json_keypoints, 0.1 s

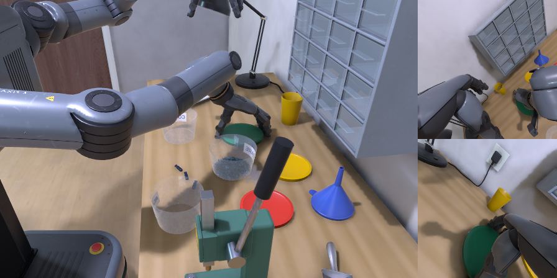R 616 189 9, 3 0 -100, 97 26 3, 96, tips 16 -21 118, 30 111 120, 6 114 119, -18 111 118. L 540 272 316, 0 0 -100, -100 0 0, 96, tips 17 13 122, 29 -106 123, 6 -107 125, -18 -107 121. Camera 540 -606 491, -2 84 -54, 100 1 -1
{"right": {"points": [613.3, 189.3, 128.5, 560.4, 174.5, 7.1, 672.4, 204.4, 10.0], "thumb": [16.2, -21.4, 117.6], "index": [29.7, 111.5, 120.2], "middle": [5.6, 114.4, 119.4], "ring": [-18.5, 111.5, 118.5]}, "left": {"points": [539.6, 271.8, 436.0, 481.9, 271.8, 315.9, 597.9, 272.0, 316.1], "thumb": [16.8, 12.6, 122.0], "index": [29.1, -106.0, 123.5], "middle": [5.6, -106.9, 124.6], "ring": [-18.0, -107.0, 121.0]}}

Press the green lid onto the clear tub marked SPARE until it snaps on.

{"right": {"points": [616.5, 189.9, 115.9, 560.5, 174.0, -4.0, 672.5, 204.2, -4.2], "thumb": [17.2, -7.4, 123.6], "index": [29.6, 113.6, 119.5], "middle": [5.6, 104.4, 124.4], "ring": [-17.5, 100.4, 120.9]}, "left": {"points": [543.0, 273.7, 433.8, 484.9, 273.4, 313.9, 600.9, 273.7, 313.8]}}
